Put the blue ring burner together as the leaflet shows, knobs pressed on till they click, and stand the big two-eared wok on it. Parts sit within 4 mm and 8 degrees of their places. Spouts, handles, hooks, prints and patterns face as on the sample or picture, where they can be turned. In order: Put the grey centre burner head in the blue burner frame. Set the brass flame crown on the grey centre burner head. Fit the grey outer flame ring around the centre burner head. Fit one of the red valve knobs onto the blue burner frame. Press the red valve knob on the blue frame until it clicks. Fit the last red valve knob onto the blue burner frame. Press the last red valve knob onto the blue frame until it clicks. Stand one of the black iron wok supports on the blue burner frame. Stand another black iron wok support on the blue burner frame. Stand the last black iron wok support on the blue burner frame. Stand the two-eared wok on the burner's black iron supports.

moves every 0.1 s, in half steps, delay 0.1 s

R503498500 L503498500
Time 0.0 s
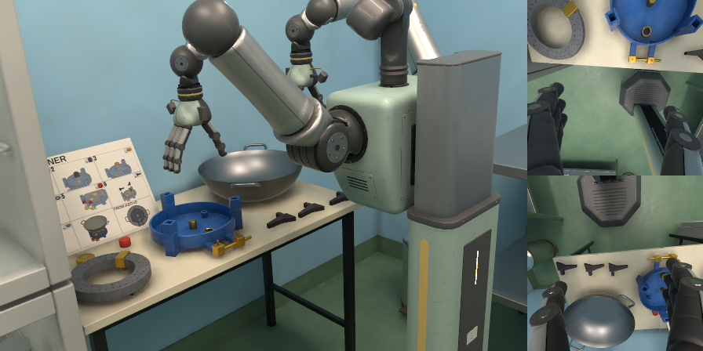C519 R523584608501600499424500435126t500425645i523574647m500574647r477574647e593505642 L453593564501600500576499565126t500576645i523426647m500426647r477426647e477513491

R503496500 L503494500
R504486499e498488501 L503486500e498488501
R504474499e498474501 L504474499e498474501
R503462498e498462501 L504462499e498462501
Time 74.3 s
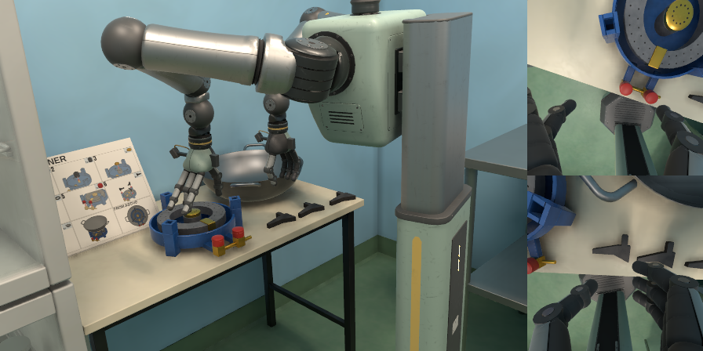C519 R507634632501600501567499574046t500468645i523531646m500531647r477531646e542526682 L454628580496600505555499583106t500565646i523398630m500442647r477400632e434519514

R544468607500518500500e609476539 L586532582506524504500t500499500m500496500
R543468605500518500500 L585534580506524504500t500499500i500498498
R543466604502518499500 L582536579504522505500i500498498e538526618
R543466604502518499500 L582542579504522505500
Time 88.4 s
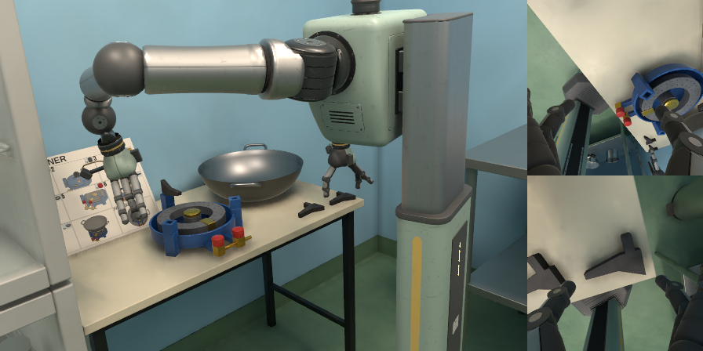C519 R557660666502600501590498544107t500437645i523603629m500562647r477600631e611545692 L412619558520597515483488598108t500564645i523398629m500438647r477397629e437528487

L497482387489520520500
L496482391488518518500
L496482396490518517500
L499486414491516515500
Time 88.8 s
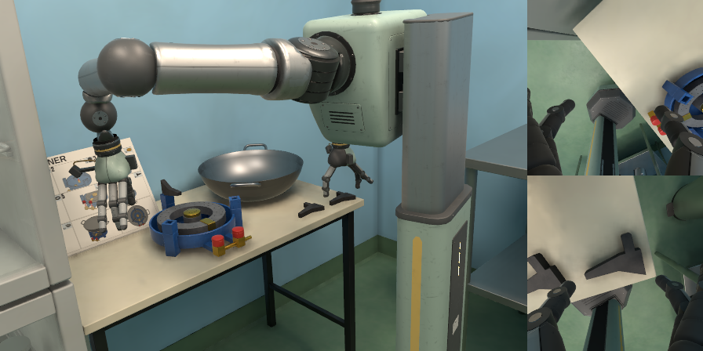C519 R557660666502600501590498544107t500437645i523603629m500562647r477600631e611545692 L411615533508600505499495600108t500564645i523398629m500438647r477397629e444526470

L500490442493510509500
L500494470496504506500e511500485
L500496489e503494497
hold
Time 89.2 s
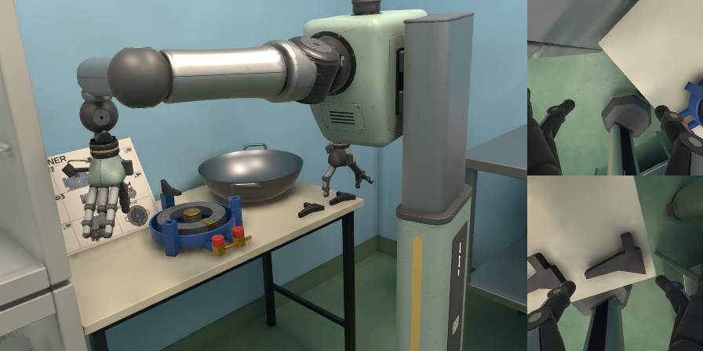C519 R557660666502600501590498544107t500437645i523603629m500562647r477600631e611545692 L411613519500600501507499600108t500564645i523398629m500438647r477397629e450529460

hold
hold
hold
hold
L503500501
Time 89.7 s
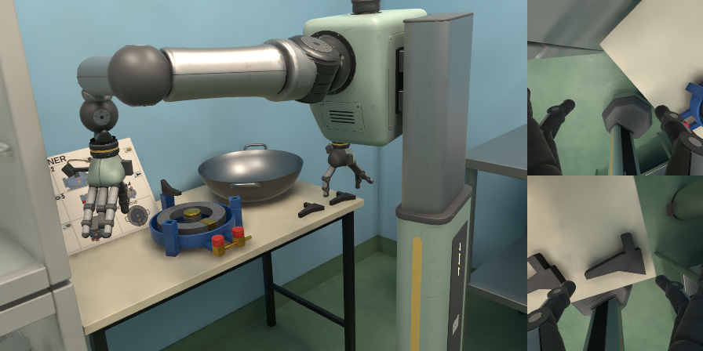C519 R557660666502600501590498544107t500437645i523603629m500562647r477600631e611545692 L411613519500600500507500600108t500564645i523398629m500438647r477397629e450528460

L502500504
hold
L502498499
hold
